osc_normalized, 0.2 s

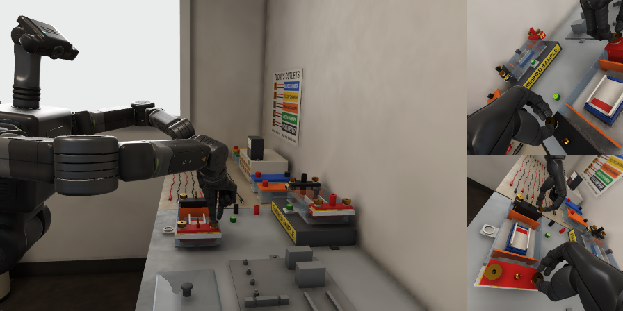R 535 -114 98, 0 0 -100, 37 93 0, 12, tips 15 34 124, 24 60 125, 6 60 125, -10 40 66, -22 39 59. L 536 131 96, 0 1 -100, -93 36 0, 12, tips 15 -33 124, 23 -60 126, 7 -60 125, -10 -40 66, -22 -40 59. Base. Camera 452 -1005 442, 14 97 -19, 99 -14 3

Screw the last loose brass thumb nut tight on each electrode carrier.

[-0.001, -0.005, -0.001, 0.001, 0.008, 0.591, 0.77, 0.000, 0.000, 0.000, 0.000, 0.000, 0.000, 0.000, 0.000, 0.000, 0.000, 0.000, 0.000, 0.000, 0.000, 0.000, -0.001, 0.001, -0.002, -0.003, 0.002, 0.593, 0.76, 0.000, 0.000, 0.000, 0.000, 0.000, 0.000, 0.000, 0.000, 0.000, 0.000, 0.000, 0.000, 0.000, 0.000, 0.000, 0.000, 0.000, 0.000]
